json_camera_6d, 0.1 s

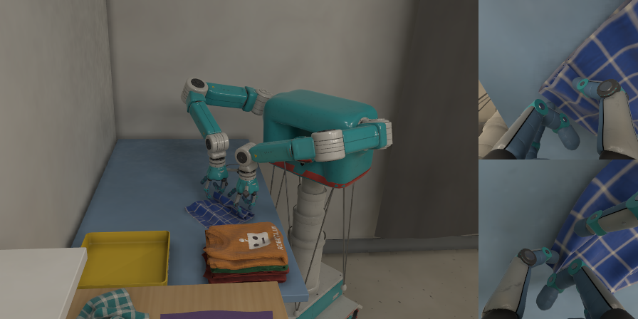R -83 134 1628, -1 92 40, -75 26 -61, 28, tips 0 -8 120, -17 0 79, 0 33 123, -98 0 106. L 28 177 1538, 0 91 41, -75 26 -60, 34, tips 0 33 123, -17 0 79, 0 -15 123, -98 0 106. Base. Camera 786, 4 -92 -38
{"right": {"position": [-0.083, 0.134, 1.628], "rotation": [0.658, 0.309, -0.687, -0.753, 0.258, -0.605], "gripper": 0.028, "thumb": [0.000, -0.008, 0.120], "index": [-0.017, 0.000, 0.079], "middle": [0.000, 0.033, 0.123], "ring": [-0.098, 0.000, 0.106]}, "left": {"position": [0.028, 0.177, 1.538], "rotation": [0.656, 0.309, -0.689, -0.755, 0.263, -0.601], "gripper": 0.034, "thumb": [0.000, 0.033, 0.123], "index": [-0.017, 0.000, 0.079], "middle": [0.000, -0.015, 0.123], "ring": [-0.098, 0.000, 0.106]}, "base": [0.000, 0.000, 0.000]}

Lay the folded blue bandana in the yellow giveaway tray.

{"right": {"position": [-0.083, 0.134, 1.627], "rotation": [0.657, 0.309, -0.687, -0.753, 0.265, -0.602], "gripper": 0.028, "thumb": [0.000, -0.008, 0.120], "index": [-0.017, 0.000, 0.080], "middle": [0.000, 0.033, 0.123], "ring": [-0.098, 0.000, 0.106]}, "left": {"position": [0.029, 0.177, 1.540], "rotation": [0.656, 0.306, -0.690, -0.755, 0.266, -0.600], "gripper": 0.034, "thumb": [0.000, 0.033, 0.123], "index": [-0.017, 0.000, 0.079], "middle": [0.000, -0.015, 0.124], "ring": [-0.098, 0.000, 0.106]}, "base": [0.000, 0.000, 0.000]}
